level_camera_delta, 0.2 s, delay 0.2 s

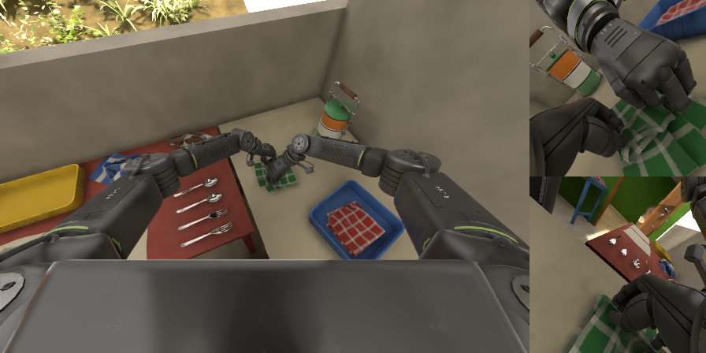R 45 640 347, -2 100 0, -94 -2 -34, 0, tips 14 35 103, 19 48 105, 4 47 104, -8 36 47, -18 35 43. L 15 640 436, 0 100 1, -94 0 -33, 0, tips 14 -34 103, 19 -47 105, 5 -45 104, -9 -36 47, -18 -35 42. Base. Head 0 60. Camera 1480, 0 87 50, 100 0 0

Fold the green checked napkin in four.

R501504500t501512495i499492497m500493497r500499500l500499500 L501503501t500486494i499509497m499506497r500500500l501501501 B500500500 E501500
